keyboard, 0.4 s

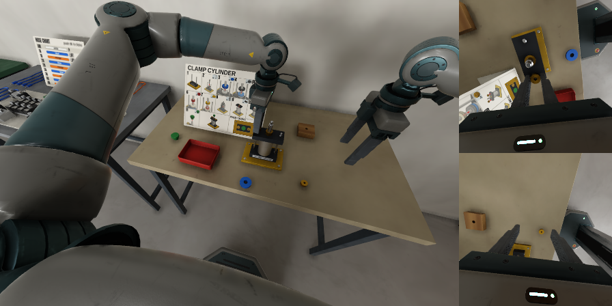R 377 383 319, 0 100 0, -28 0 -96, 82. L 109 414 461, 0 100 0, -40 0 -92, 25. Base. Head 16 51. Camera 583, 0 78 62, 100 0 0

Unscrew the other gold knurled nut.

L> z15
